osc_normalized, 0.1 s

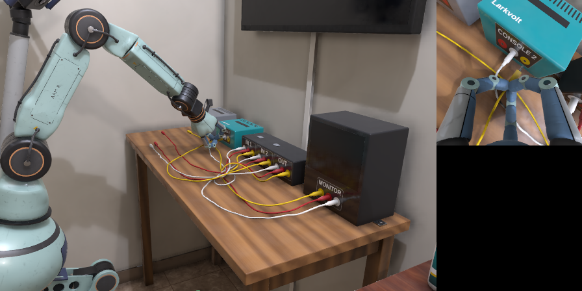R 603 97 36, 59 31 -75, 24 -95 -20, 0, tips 0 -8 133, 6 3 130, -5 7 134. Base. Camera 45 -1046 436, 42 85 -31, 90 -44 1

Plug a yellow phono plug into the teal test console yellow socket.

[0.008, 0.005, 0.000, -0.004, 0.036, -0.001, 0.96, 0.000, 0.000, 0.000, 0.000, 0.000, 0.000, 0.000, 0.000, 0.000, 0.000, 0.000, 0.000]
